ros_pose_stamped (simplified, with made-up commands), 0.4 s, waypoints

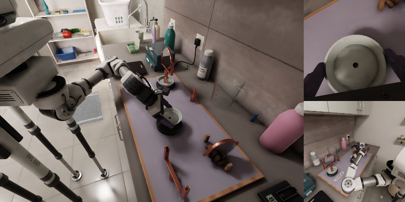R 706 3 81, 66 -3 -75, -3 -100 1, 105. Base. Camera 627 -436 572, 0 74 -67, 100 -1 -1
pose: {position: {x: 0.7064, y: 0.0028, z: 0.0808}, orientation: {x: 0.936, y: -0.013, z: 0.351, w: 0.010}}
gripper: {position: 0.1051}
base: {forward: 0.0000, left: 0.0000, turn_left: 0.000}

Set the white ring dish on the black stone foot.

pose: {position: {x: 0.7060, y: 0.0013, z: 0.0719}, orientation: {x: 0.936, y: -0.014, z: 0.352, w: 0.010}}
gripper: {position: 0.0960}
